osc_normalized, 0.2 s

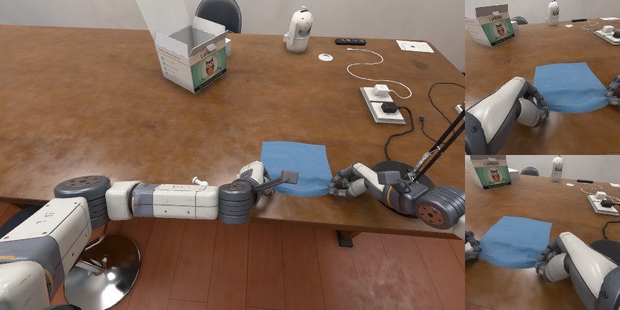R 413 -236 11, 5 54 -84, 99 -12 -2, 0, tips 18 38 122, 17 53 122, 6 44 68, -10 40 60, -21 40 55. L 404 -71 11, 12 -51 -85, -97 -24 0, 0, tips 18 -39 121, 17 -54 122, 7 -44 68, -10 -40 60, -21 -40 55. Camera 113 7 514, 61 5 -79, 8 -100 0

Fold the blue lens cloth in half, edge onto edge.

[0.006, 0.001, -0.004, 0.000, 0.000, 0.000, 1.00, 0.007, 0.011, -0.002, 0.006, -0.015, 0.000, 0.000, 0.000, -0.006, 0.000, 0.000, 0.000, -0.002, 0.005, -0.008, 0.004, 0.000, -0.006, 0.000, 0.000, 0.000, 1.00, 0.000, 0.000, 0.000, 0.000, 0.000, 0.000, 0.000, 0.000, -0.006, 0.000, 0.000, -0.006, 0.001, -0.003, -0.009]
